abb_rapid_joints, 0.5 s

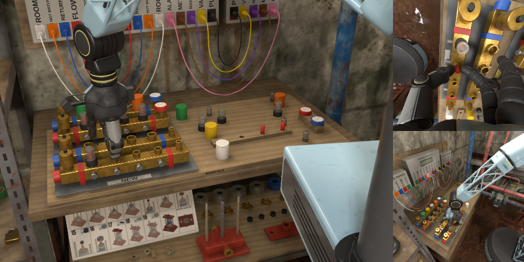R joints -52 51 -8 91 8 36 22, 582 534 101, 5 2 -100, 95 32 6, 11, tips 0 -20 176, 30 95 177, 0 14 179, -30 95 176. Torso joints 589. Camera -328 396 630, 88 -7 -48, -9 -100 -2
MoveAbsJ [-51.7,50.9,-8.1,91.1,8.2,35.7,21.8], vmax, fine, tool0;
g_MoveTo 11.3;
Set_thumb [0.0,-20.2,175.8];
Set_index [30.3,94.8,176.7];
Set_middle [0.0,14.4,178.6];
Set_ring [-30.3,95.1,176.0];
Set_torso [589.3];

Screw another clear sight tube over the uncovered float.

MoveAbsJ [-47.8,48.9,-5.4,91.7,5.3,36.4,12.8], vmax, fine, tool0;
g_MoveTo 48.7;
Set_thumb [0.0,-38.4,175.9];
Set_index [30.3,122.9,158.2];
Set_middle [0.0,34.1,177.7];
Set_ring [-30.3,122.7,158.6];
